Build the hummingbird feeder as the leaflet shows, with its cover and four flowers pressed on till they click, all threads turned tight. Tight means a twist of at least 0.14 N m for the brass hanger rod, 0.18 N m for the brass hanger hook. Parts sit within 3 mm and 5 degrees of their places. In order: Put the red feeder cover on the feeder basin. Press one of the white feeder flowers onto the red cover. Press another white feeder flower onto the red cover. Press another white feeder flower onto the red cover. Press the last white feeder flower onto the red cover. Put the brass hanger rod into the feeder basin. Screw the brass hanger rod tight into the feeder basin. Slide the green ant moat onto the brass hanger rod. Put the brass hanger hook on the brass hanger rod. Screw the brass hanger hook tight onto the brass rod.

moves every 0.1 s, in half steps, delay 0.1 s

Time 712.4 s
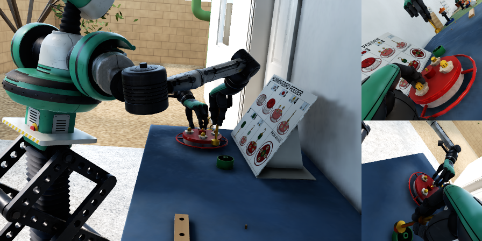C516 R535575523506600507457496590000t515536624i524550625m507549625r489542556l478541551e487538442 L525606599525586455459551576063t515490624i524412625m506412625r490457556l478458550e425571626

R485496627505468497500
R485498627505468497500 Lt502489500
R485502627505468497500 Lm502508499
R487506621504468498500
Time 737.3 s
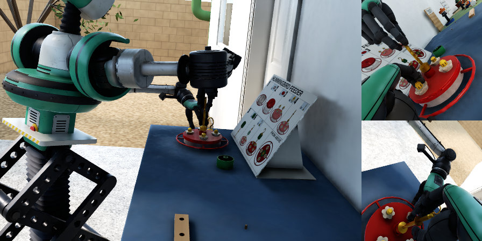C516 R530579579500600501459499591021t514529624i524565625m506564625r490540565l479539559e521531481 L525607599525586455460551576064t515489624i524411625m506410625r490457556l478458550e425572626

R500500503502378504500e522492618
R500500503500380503500
R500500503500388500500e503490606
R500502503500410500500e497490582
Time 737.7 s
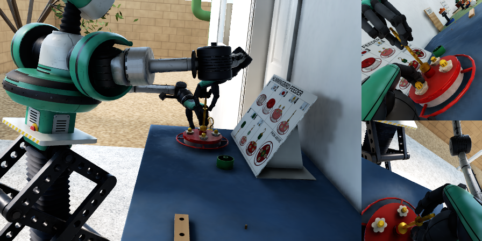C516 R530579579498600501401498515021t514529624i524565625m506564625r490540566l479539559e526529503 L525607599525586455460551576064t515489624i524411625m506410625r490457556l478458550e425571625

R502500501499438502500
R501500498499470502500
hold
hold
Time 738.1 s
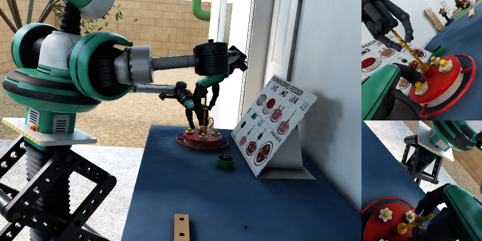C516 R530579579497600500405497468021t514529624i524565625m506564625r490540566l479539559e525528515 L525607599525586455460552576064t515489624i524411625m506410625r490457556l478458550e425572626

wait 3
R502500501 Lm501509500
hold
hold
R502500501498500499500t501503500i500496500m501496500
R502500501498502499500
